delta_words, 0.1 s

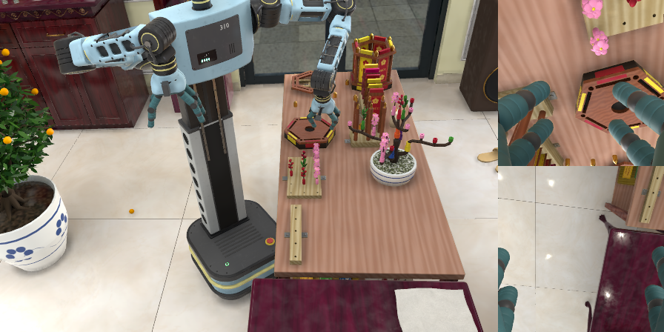R -248 628 970, 0 100 0, 100 0 4, 112, tips 19 -66 131, 19 66 131, -19 66 131, -19 -66 131. L 195 1001 1423, 7 97 24, -94 -2 34, 50, tips 19 33 131, 19 -33 132, -19 -33 132, -19 33 132. Base. Camera 1197, -6 64 77, 100 9 0

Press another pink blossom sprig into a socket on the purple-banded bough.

R right 0r500500500 L left 24 down 58 away 13 tipaway 2 ccw 4 tipright 1 close 1t500500500i500500500m500500500r500500500 B500500500
